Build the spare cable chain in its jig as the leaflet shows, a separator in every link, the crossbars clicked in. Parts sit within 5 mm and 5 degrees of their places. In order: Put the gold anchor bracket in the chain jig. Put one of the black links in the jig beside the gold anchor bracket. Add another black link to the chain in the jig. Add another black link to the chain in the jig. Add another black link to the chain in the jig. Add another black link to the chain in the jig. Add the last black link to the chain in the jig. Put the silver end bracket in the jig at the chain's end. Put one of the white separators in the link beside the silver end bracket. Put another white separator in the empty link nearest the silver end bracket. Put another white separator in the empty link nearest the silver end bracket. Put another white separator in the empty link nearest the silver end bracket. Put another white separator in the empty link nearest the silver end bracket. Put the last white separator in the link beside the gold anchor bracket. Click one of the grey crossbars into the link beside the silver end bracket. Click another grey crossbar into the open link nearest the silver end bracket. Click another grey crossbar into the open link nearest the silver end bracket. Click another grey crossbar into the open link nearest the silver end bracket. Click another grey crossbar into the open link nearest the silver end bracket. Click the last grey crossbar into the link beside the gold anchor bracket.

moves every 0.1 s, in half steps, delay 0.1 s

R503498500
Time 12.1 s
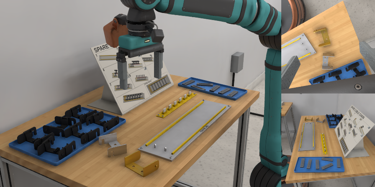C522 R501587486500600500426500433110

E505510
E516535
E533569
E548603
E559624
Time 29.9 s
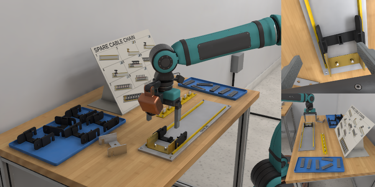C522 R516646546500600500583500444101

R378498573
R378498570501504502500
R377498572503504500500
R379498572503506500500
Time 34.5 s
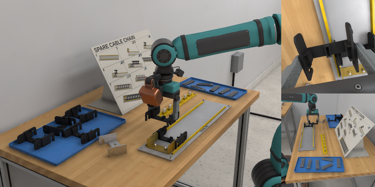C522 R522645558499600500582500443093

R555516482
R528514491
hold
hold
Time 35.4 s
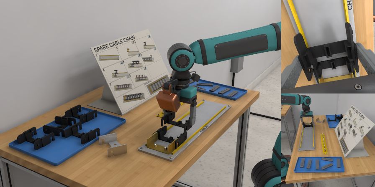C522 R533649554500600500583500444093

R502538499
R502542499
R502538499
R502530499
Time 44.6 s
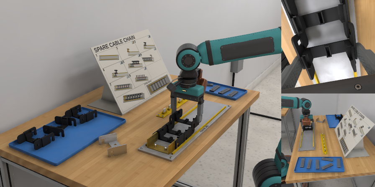C522 R542653566500600500417500556093

R502528499
R502516499
hold
hold
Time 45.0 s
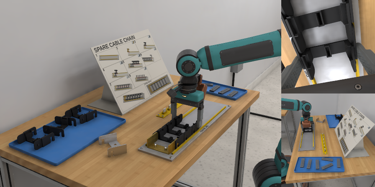C522 R542658567500600500417500556093

R501504497500500500510
R501504497500500500508
R502498499
R502486499
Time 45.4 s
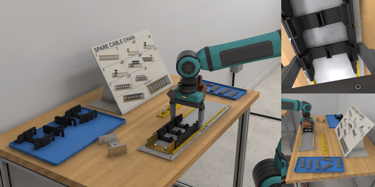C522 R542658566500600500417500555101

R502472499
R500456500
R494444499
R464442500500494500500
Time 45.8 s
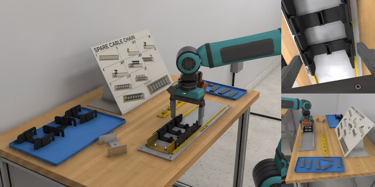C522 R542654566500600500417500555101

R427450498500482500500
R389468499500464500500
R368484500500448500500
R361494501500438500500
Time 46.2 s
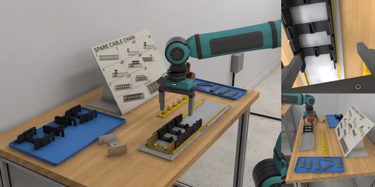C522 R529646567500600500410500545101

R360498501501434502500
R361498500501432502500
R361498501500432502500
R359498501500432502500
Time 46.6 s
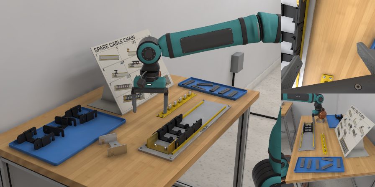C522 R508646567500600500401500512101

R360500501500432502500
R361498501500430502500
R362498501500430502500
R362496501499432502500
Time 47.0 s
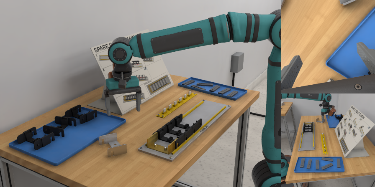C522 R481646567500600500406500467101

R361498501499432502500
R361496500499432502500
R361498502502432501500
R361498501502432501500
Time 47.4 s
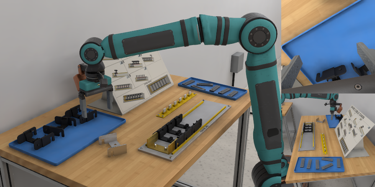C522 R457646567500600500427500432101

R363500502501434501500
R366506502498440501500
R378514502498452501500
R409524502498468501500
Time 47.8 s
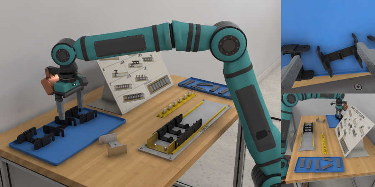C522 R433646567500600500458500409101

R445528500
R478518500
R496508499501500502500
hold
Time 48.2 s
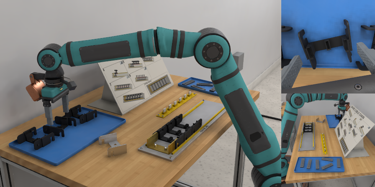C522 R423651568500600500467500406101

hold
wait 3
R503494501
R504494501
hold
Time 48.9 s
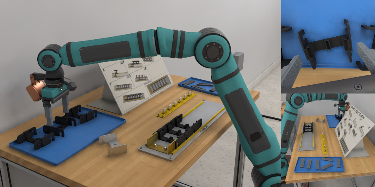C522 R423651568500600500467500406101

hold
hold
R502508499
R502522499
R502536499500498500500
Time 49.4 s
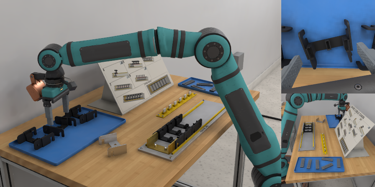C522 R423651568500600500467500406101

R503540501
R504532501
R503518501500500500482
hold
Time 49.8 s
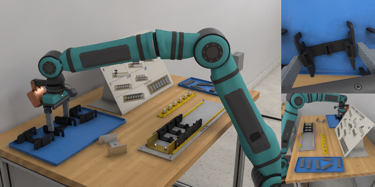C522 R423658568500600500468500405101

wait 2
R502496499
R502486499
R504470499
R504448499
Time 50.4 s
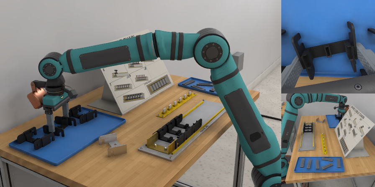C522 R423658568500600500468500405093

R511434501501502502500
R539434503501508502500
R577444507500516500500
R610460510500530500500
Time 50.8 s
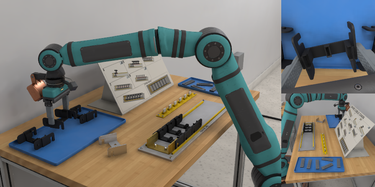C522 R425650568500600500466500406093

R628478510500544500500
R636492510500556500500
R637496511500560500500
R638498511500562500500
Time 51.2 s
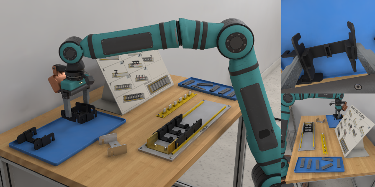C522 R441645569500600500450500414093

R638498511500562500500
R638496513500562500500
R638496512500562500500
R638496511498562499500
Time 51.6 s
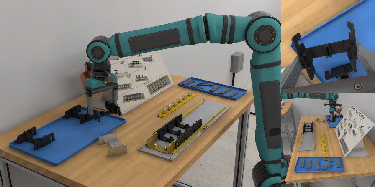C522 R467645572499600500419499441093

R638498510499562497500
R638496512501562498500
R638496512501562498500
R640496512500562500500
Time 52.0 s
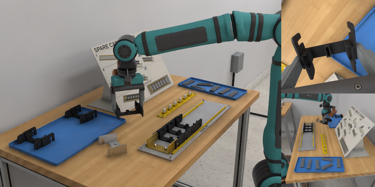C522 R490645574499600500403499475093

R638498512500562500500
R637498514500562498500
R638498513500562498500
R638496512500560498500
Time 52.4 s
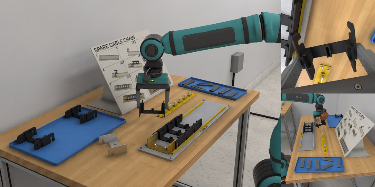C522 R511645575499600500400499507093

R637496512500558500500
R633500511500552500500
R625504510502542499500
R596512508501526497500
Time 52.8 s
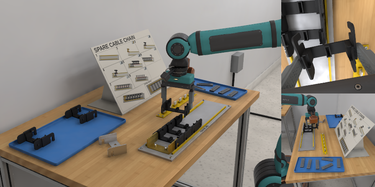C522 R537645578499600500411499545093

R563516505501514497500
R530514502
hold
R504500499
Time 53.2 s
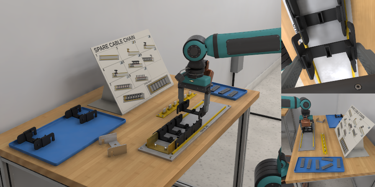C522 R550648579500600500417500556093

hold
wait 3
R499500498
R498500497
hold
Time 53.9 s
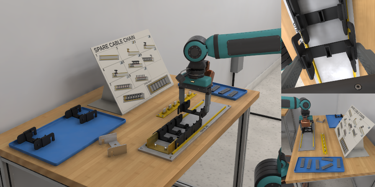C522 R550648579500600500417500556093

hold
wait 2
R503500501
R503512501500498500500
R502526499
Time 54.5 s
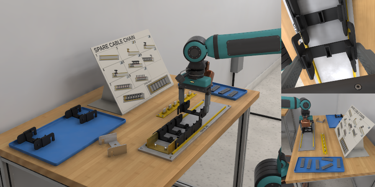C522 R550649579500600500417500556093

R499538498
R499542498
R500538500
R502530499
